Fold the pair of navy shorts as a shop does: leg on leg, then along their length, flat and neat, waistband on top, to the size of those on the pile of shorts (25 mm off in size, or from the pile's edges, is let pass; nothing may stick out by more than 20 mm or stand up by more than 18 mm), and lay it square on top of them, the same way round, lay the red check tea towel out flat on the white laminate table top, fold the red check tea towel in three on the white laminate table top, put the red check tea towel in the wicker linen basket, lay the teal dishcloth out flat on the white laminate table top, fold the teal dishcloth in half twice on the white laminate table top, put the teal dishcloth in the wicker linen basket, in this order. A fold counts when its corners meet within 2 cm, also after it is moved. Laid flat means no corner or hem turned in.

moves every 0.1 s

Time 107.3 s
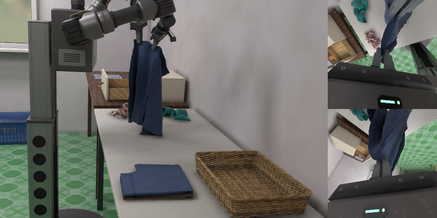C514 R493544768471576558454542422004e502489664 L473539778507596527457528414010e444447812

R497502518508488500500 L496501508505488501500e505497489
R496502518508488500500 L495502508505488501500
R496502517508489499500 L495501507505488500500
R496502516507490499500 L494501506505488500500
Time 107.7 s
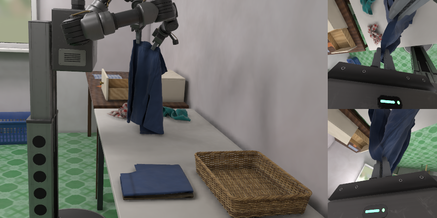C514 R492546777460569561470553421004e502494670 L472539782501593536475535410010e446446808

R496502515506490500500 L494501505505489500500
R496502516506490500500 L495501505505490500500e500495487
R496503516506490500500 L495502505505490500500e496491484
R496503514506491500500 L494501504504491500500e498494487
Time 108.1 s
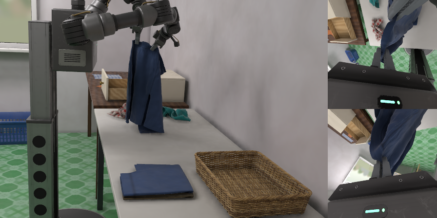C514 R490547784451564560482559422004e500497678 L469540784495591542489541410010e447444803

R496502513506492500500 L494501504504492500500e502498493
R496502512505493500500 L494501504503492500500e503500496
R496503511504494500500 L495502504503493501500e504501496
R497502510504495500500 L495502503503494501500e504501496
